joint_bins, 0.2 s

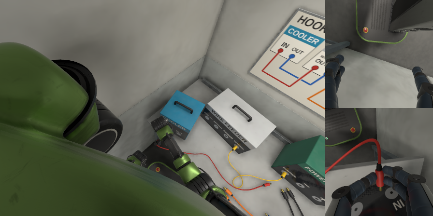R joints -62 13 75 -11 -111 -16, 314 176 944, 13 24 -96, 20 94 26, 9, tips 0 -11 144, 12 15 146, -12 14 147. L joints -9 -35 80 6 -86 6, 36 216 765, -2 0 -100, -100 0 2, 126, tips 0 75 145, 12 -74 147, -12 -74 147. Torso joints 841. Base. Head 32 61. Camera 86 37 1829, 41 26 -88, 53 -85 0

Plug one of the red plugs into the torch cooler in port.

125 144 101 117 130 105 0 128 128 128 128 128 128 128 128 128 128 128 128 128 128 128 255 128 128 128 128 128 128 128 128 128 128 128 128 128 128 128
